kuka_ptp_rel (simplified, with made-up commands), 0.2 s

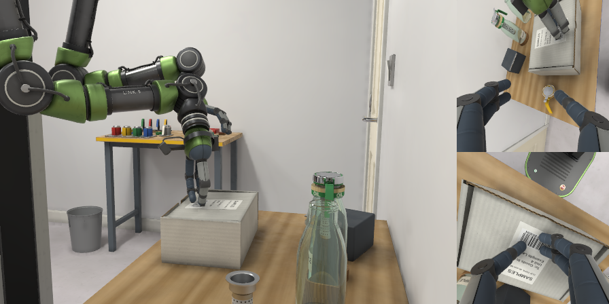R joints -43 5 89 -41 -98 -84, 426 0 108, 3 0 -100, -55 84 -2, 20, tips 0 -19 145, 12 18 147, -12 18 146. L joints 15 -22 127 20 -109 -22, 397 193 212, 64 -38 -67, -74 -6 -67, 69, tips 0 44 146, 12 -43 147, -12 -43 147. Torso joints 777. Base. Camera 736 -912 362, -26 95 -16, 97 26 0

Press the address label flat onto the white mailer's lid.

R: PTP_REL {A1 0.03, A2 0.03, A3 0.08, A4 -0.01, A5 -0.06, A6 -0.10}
R: GRIP(22.4)
R: SET_thumb({thumb_x 0.0, thumb_y -2.3, thumb_z 0.7})
R: SET_index({index_x 0.0, index_y 2.1, index_z 0.2})
R: SET_middle({middle_x 0.0, middle_y 2.7, middle_z 0.7})
L: GRIP(70.0)
